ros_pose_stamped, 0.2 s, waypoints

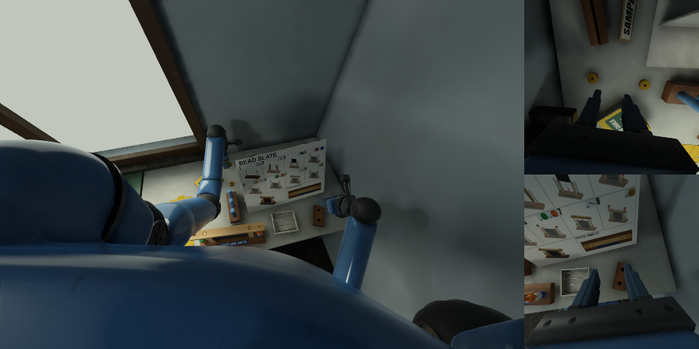R 422 -154 207, 43 24 -87, 50 -87 1, 44. L 536 351 95, 0 0 -100, -91 -42 0, 38. Base. Camera 95 19 868, 48 14 -87, 29 -96 0
right_pose: {position: {x: 0.4222, y: -0.1538, z: 0.2069}, orientation: {x: -0.933, y: -0.250, z: -0.250, w: 0.064}}
right_gripper: {position: 0.0439}
left_pose: {position: {x: 0.5364, y: 0.3515, z: 0.0945}, orientation: {x: 0.842, y: -0.539, z: 0.001, w: 0.001}}
left_gripper: {position: 0.0377}
base: {forward: 0.0000, left: 0.0000, turn_left: 0.000}

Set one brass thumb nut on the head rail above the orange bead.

right_pose: {position: {x: 0.4220, y: -0.1537, z: 0.2071}, orientation: {x: -0.933, y: -0.250, z: -0.250, w: 0.064}}
left_pose: {position: {x: 0.5537, y: 0.3567, z: 0.0752}, orientation: {x: 0.842, y: -0.539, z: 0.001, w: 0.001}}
base: {forward: 0.0001, left: 0.0000, turn_left: 0.000}
